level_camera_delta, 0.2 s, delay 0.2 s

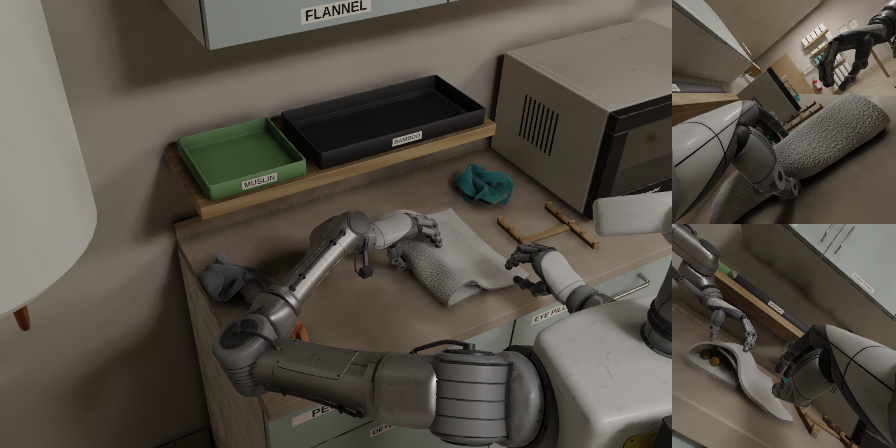R 361 931 1059, -39 61 69, -30 -79 53, 16, tips 16 34 134, 25 66 135, 7 66 135, -11 67 132. L 178 956 1150, 51 82 26, -73 58 -36, 66, tips 12 -8 134, 25 -90 135, 7 -90 135, -11 -90 132. Base. Camera 996, 0 61 80, 100 1 0

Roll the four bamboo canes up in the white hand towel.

R500500500500500500499t500500500i500500500m500500500r500500500 L485498493499500502472t502479498i499510499m500506499r500508500
